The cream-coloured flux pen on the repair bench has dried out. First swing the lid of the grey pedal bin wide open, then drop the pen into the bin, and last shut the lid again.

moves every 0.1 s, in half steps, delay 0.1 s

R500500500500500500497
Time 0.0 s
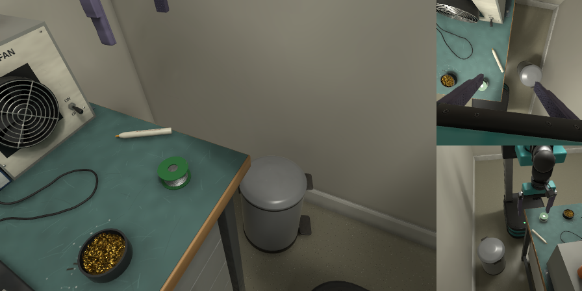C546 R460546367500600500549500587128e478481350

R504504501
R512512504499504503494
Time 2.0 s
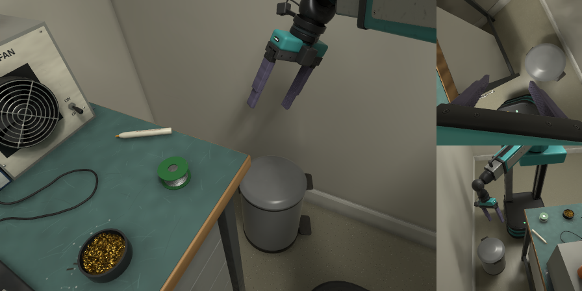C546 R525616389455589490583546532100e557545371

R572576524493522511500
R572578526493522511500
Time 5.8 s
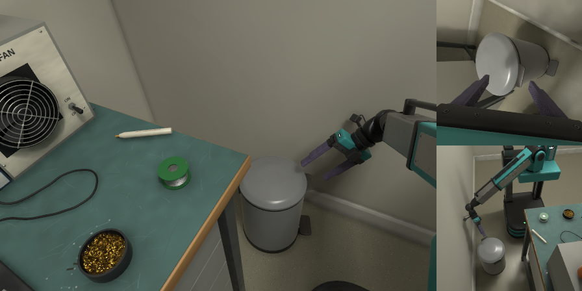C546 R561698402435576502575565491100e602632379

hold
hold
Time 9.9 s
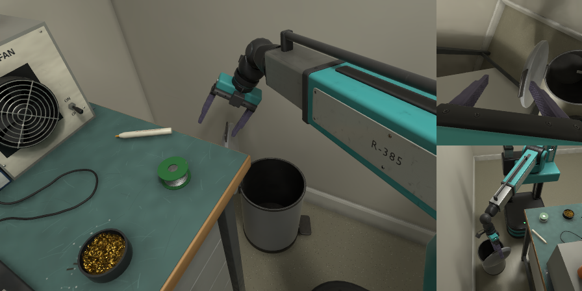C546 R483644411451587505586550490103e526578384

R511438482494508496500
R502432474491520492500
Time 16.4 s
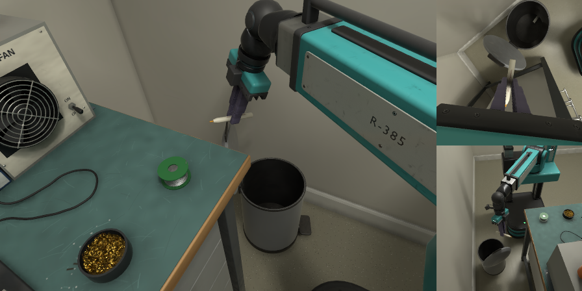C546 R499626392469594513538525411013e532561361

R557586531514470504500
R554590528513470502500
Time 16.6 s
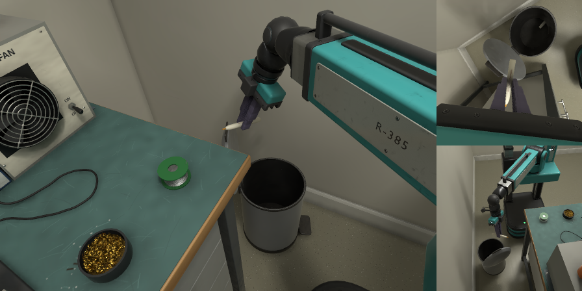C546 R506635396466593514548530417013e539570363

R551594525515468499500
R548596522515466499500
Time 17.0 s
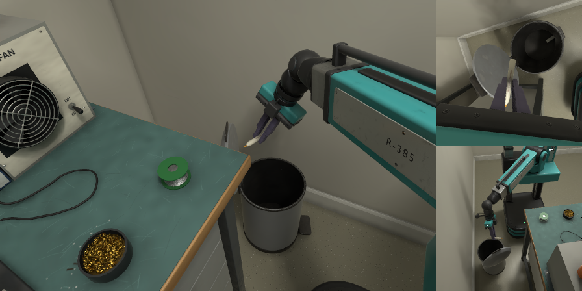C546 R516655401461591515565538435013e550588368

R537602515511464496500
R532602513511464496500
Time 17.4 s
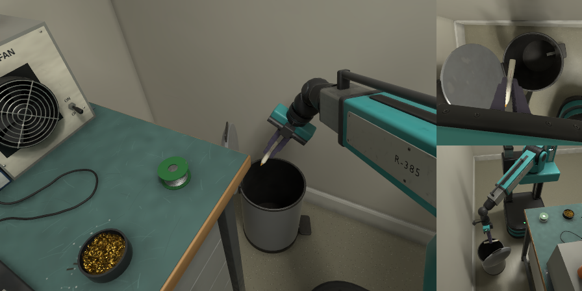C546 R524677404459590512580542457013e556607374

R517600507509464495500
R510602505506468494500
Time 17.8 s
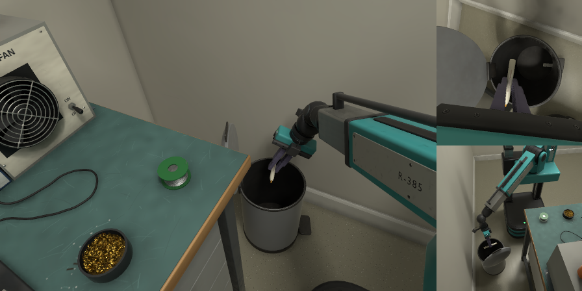C546 R527702406461592506590539483013e557626380

R498582501501488491500
R496558499500494494500
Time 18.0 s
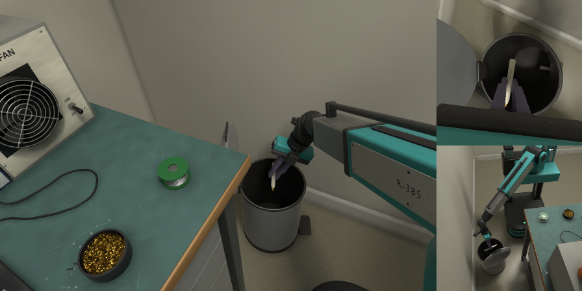C546 R527709406463593505592537487013e555633382

R497534499498496494500
R500514500
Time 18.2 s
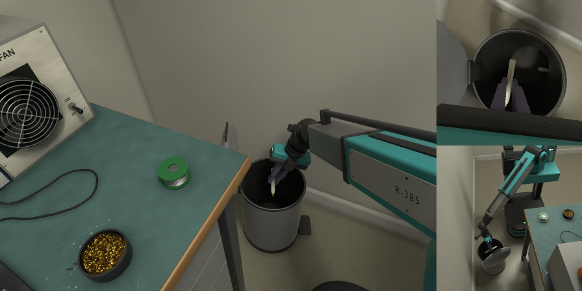C546 R526715406465594504593535489013e554637382

R500504500
hold
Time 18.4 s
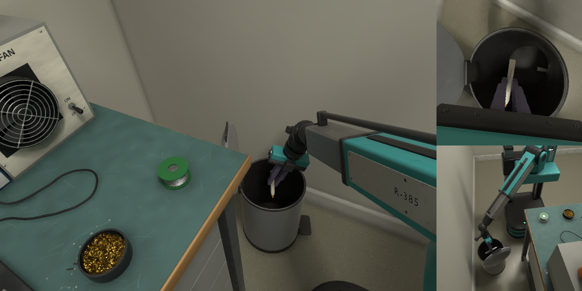C546 R526716406466594503593534489013e553637383

hold
R500498500500500500513
hold
R500500500
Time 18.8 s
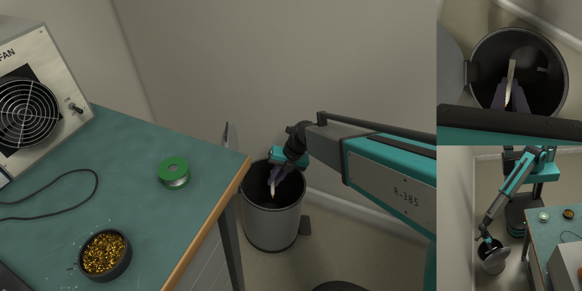C546 R526716406466594503593534489013e553637383

hold
hold
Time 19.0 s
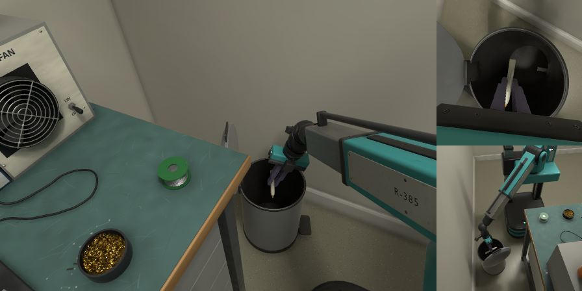C546 R526716406466594503593534489026e553637383

hold
R500494500501500502509
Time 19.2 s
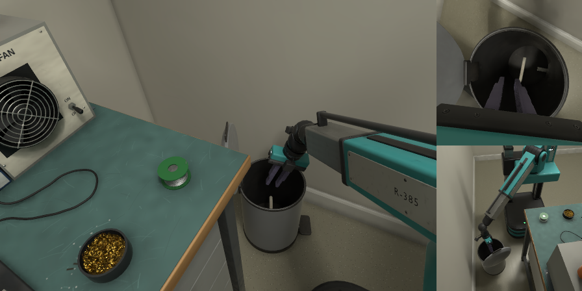C546 R526716406466594503593534489026e553637383

R500484500501502504500
R500464500500502506509
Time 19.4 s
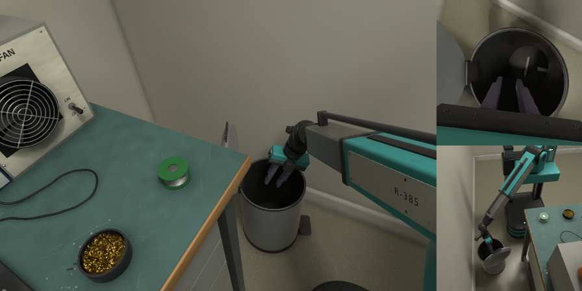C546 R526715406465594504593535489035e554636382

R500442500501502508500
R498420501500504513500
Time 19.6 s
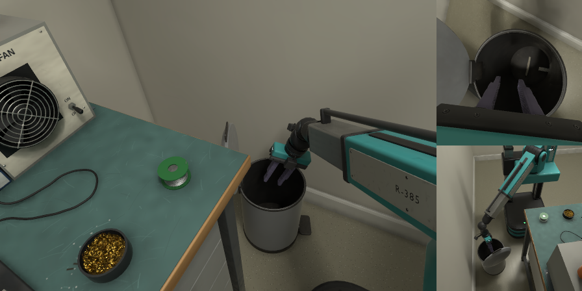C546 R526707406461592505591539488044e556631382

R496404501501504515500
R492394503501504515500
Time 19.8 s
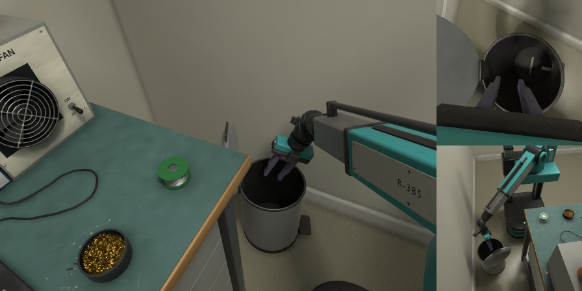C546 R526699406458590505589543487044e558624381

R490392501501502515500
R484392501500502513500
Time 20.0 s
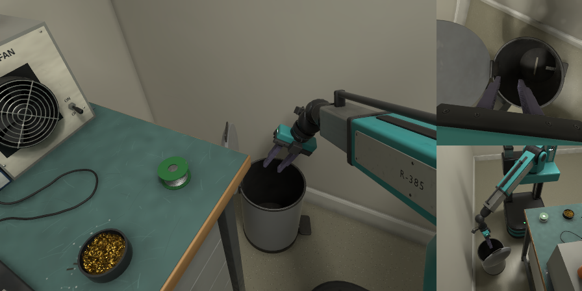C546 R525687406453588506587547486044e560615380

R478394503499502511500
R468396505
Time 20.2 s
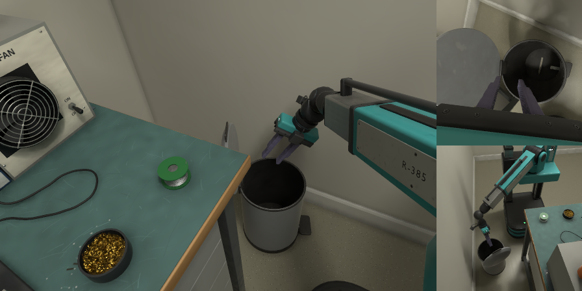C546 R523675407450586506585551485044e560606379

R460400505501500504500
R447408505501498504500
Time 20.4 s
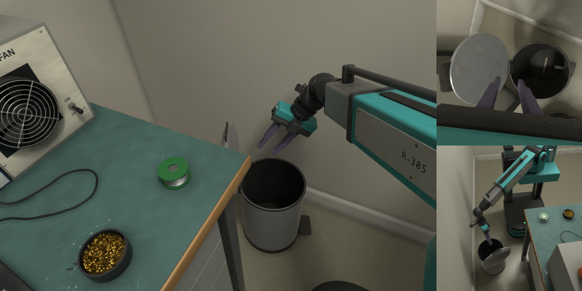C546 R519664407449586507584552485044e557597379

R435416507
R423428509501498502500
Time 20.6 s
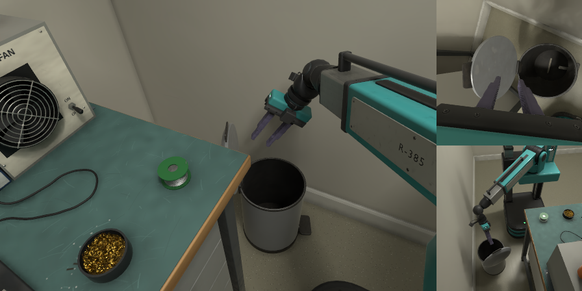C546 R512655408448585506584552486044e552589379

R415440510502496499500
R415454510501496497500
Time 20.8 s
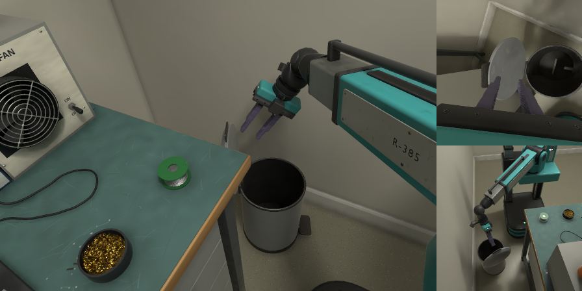C546 R501647409449586506585552488044e545584380

R423466509501496496500
R439476508501496496500
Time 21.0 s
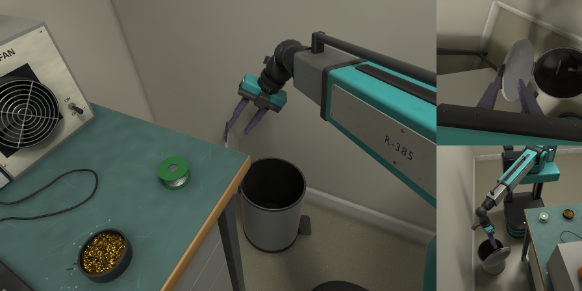C546 R494645410450586506586550489044e536580382

R460486505
R478494503
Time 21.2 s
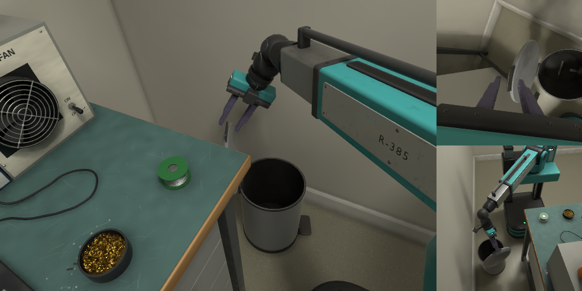C546 R490643410451587505587549490044e532578383

R492498501
hold
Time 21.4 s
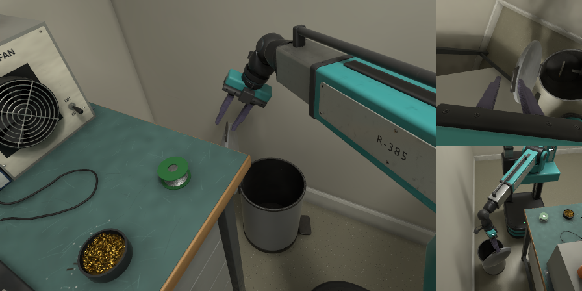C546 R489643410451587505586549490044e531578383

hold
hold
R498512501
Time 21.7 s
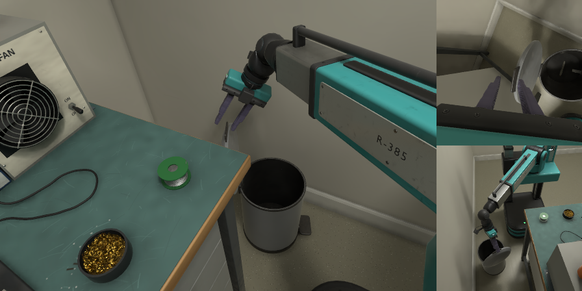C546 R489643410451587505586549490044e531578383

R498526501
R504540501
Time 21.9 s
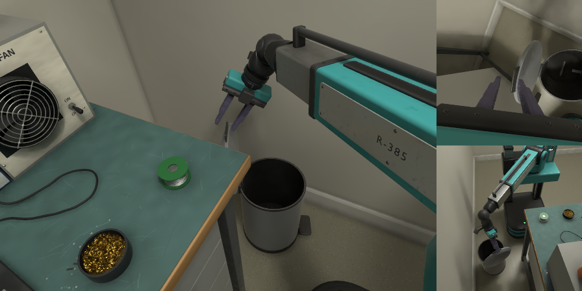C546 R488645410451587505586549490044e531580383

R515546499
R537536496501500502500
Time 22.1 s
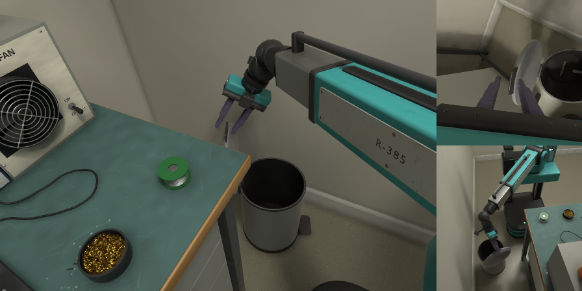C546 R490650410451587505586550490044e532585383

R561516492501500504497
R579506490501500504500
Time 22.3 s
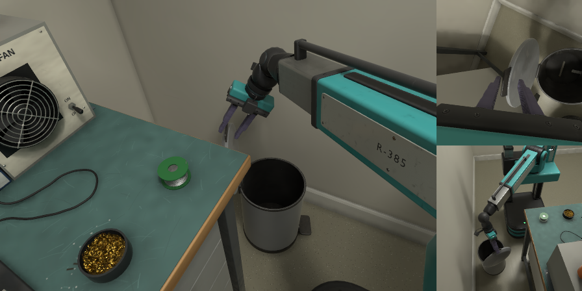C546 R494652410450586506586551490045e538586382

R587506489499500503500
R589512489499498503500
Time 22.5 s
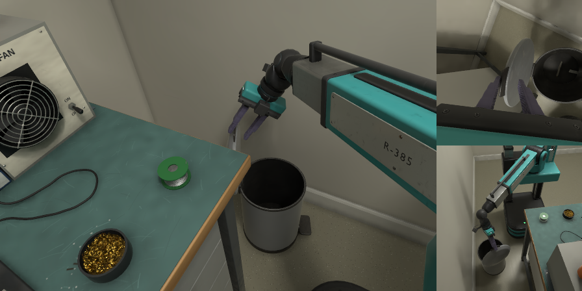C546 R503653409448585506585552490041e547587381

R589518489499498504500
R585530490499500504500
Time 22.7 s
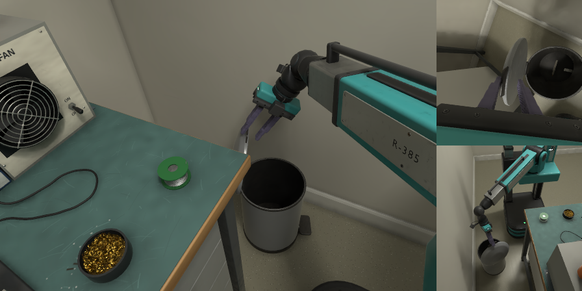C546 R512654408447584505584554491041e556589380

R578538493499500503514
R568544494499500503500
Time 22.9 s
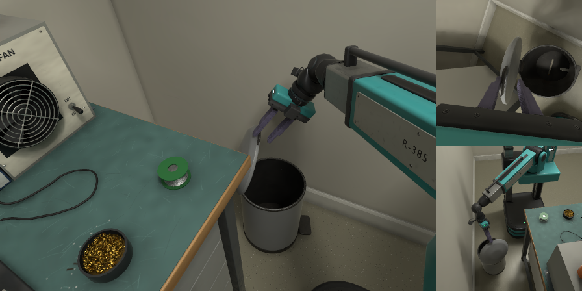C546 R521658407445583505583555490041e564593379

R561548492499500503537
R552552493499500503500
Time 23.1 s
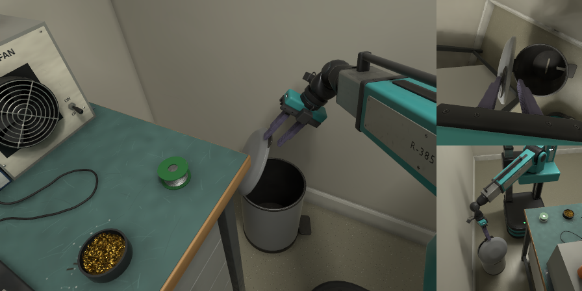C546 R528662406444582505582557490041e570598379

R547558495499498503540
R545558495499498504539
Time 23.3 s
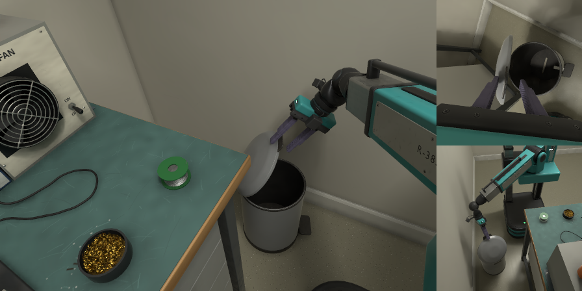C546 R535670405442581504581558491082e575604379

R543558496
R540568495499500503500
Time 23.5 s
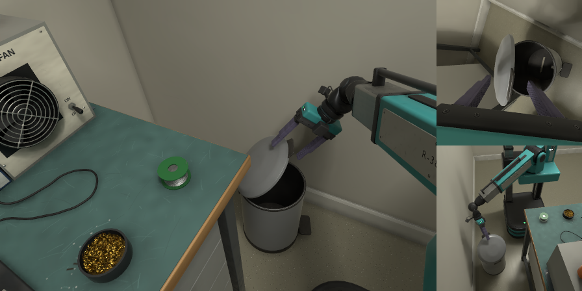C546 R540676404441580504580560491103e580610379

R539578495499498503500
R535582497499498504500
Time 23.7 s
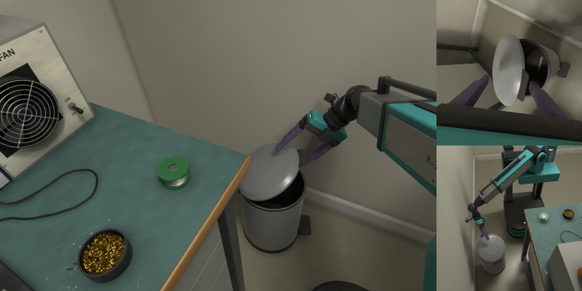C546 R543682404440580503579560491103e584617379

R527580497
R518572498499500503500
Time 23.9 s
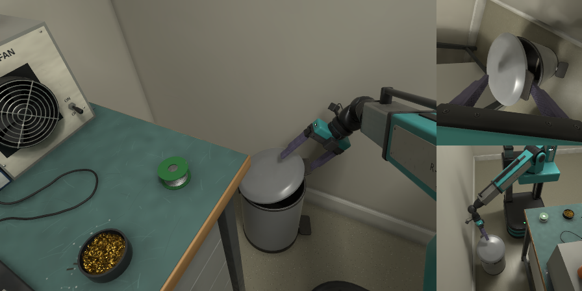C546 R547693404438578503578562491103e588626380

R512560498
R506546498498498501500
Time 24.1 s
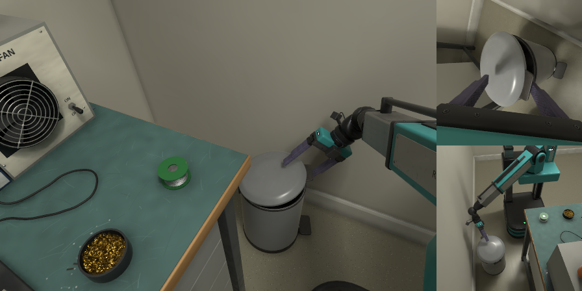C546 R548698403437578503577563491103e590632381

R504534499498498501500
R502522499
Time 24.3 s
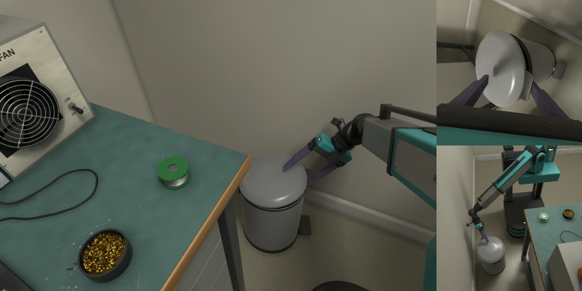C546 R549703403437578501577563491103e590636381

R502514499
R500510500
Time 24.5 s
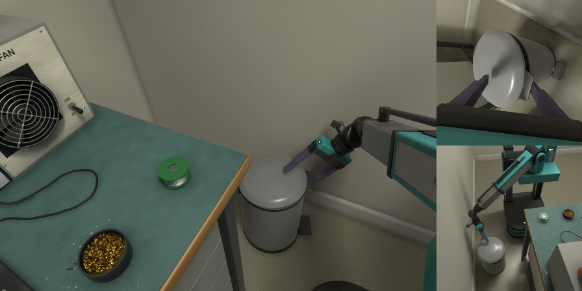C546 R549705403437577501577563491103e590638381

R500508500
R500506500
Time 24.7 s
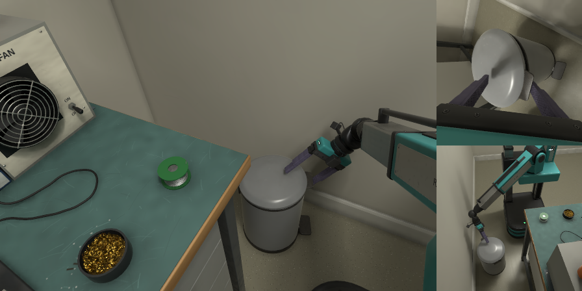C546 R549706403437577501577563491103e590638382

R500506500
R500508500
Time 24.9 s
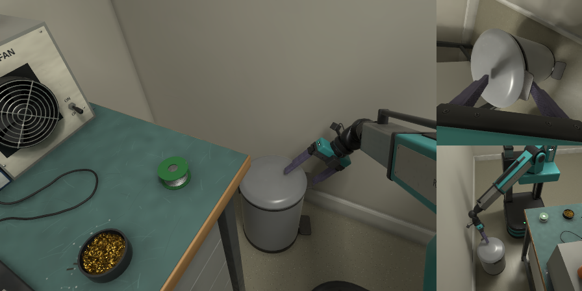C546 R549707403437578501577563491103e590639382

R500508500
R500506500499500503500
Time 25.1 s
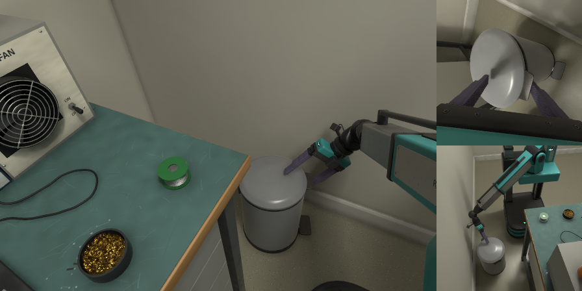C546 R549708403437578501577563491103e590640382

R500506500
R500506500500500500500
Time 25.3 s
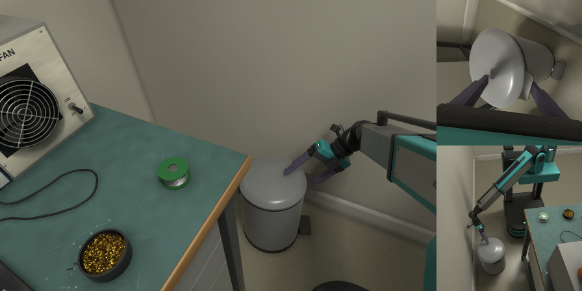C546 R549708403436577501576564491103e591641382

R498504501
hold
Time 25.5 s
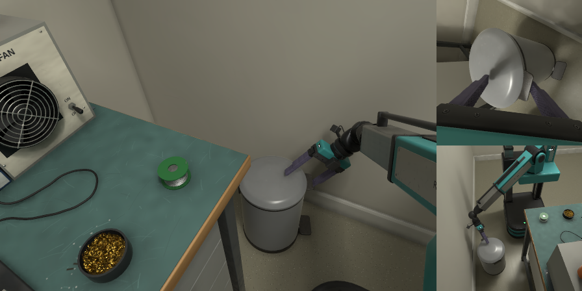C546 R549709403436577501577564491103e591641382

hold
hold
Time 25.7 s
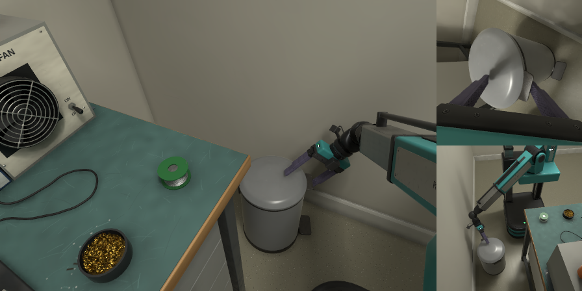C546 R549709403436577501577564491103e591641382

R513498500500500500503
R525492498500500500525
